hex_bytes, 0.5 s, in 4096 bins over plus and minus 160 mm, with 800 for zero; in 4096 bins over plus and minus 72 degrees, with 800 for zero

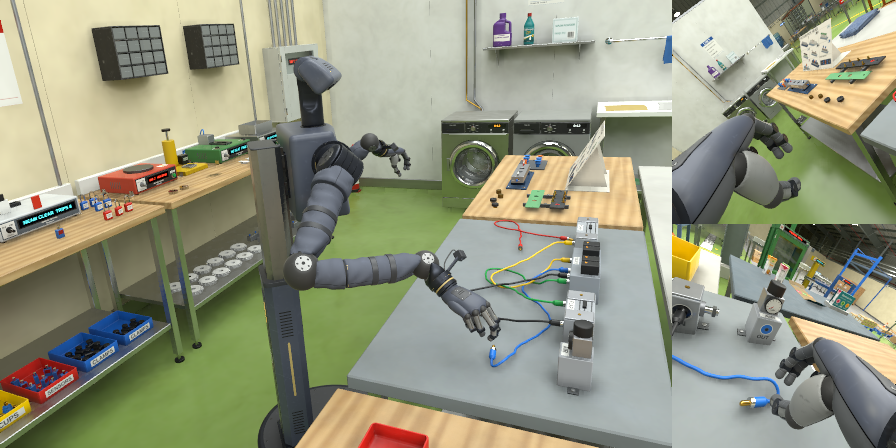R 312 706 1140, 33 94 -11, 52 -28 -80, 20, tips 16 32 123, 23 67 124, 6 66 124, -10 40 64, -21 39 58. L 234 535 2154, 28 94 22, -67 35 -66, 33, tips 15 -23 124, 23 -71 125, 6 -70 126, -10 -40 66, -21 -39 59. Base. Camera 778, -3 33 94, 100 8 0

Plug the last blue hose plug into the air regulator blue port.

83079A8AD80773E4A9AAA7F67A780E80682781180082C80A8008008127FF7FF813800800800800800800A97800800800800800800800800800800800800800800800800800800
